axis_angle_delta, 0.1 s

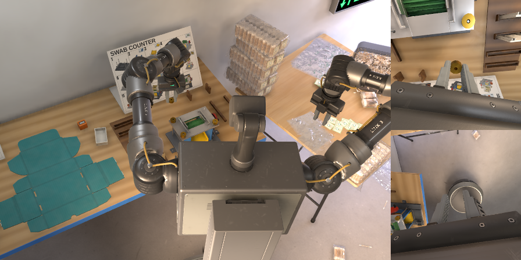R 410 -370 312, 0 -1 -100, -70 -71 0, 29. L 649 194 164, 0 0 -100, -15 99 0, 22. Base. Camera -680 213 1557, 64 -6 -77, -4 -100 5

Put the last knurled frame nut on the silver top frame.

right position: 0.0 0.0 0.0; rotation: 0.94 0.35 -0.01 0.1
left position: 0.1 -6.1 0.6; rotation: 0.00 0.01 1.00 2.0; gripper: 0.0
base: 0.0 0.0 0.0
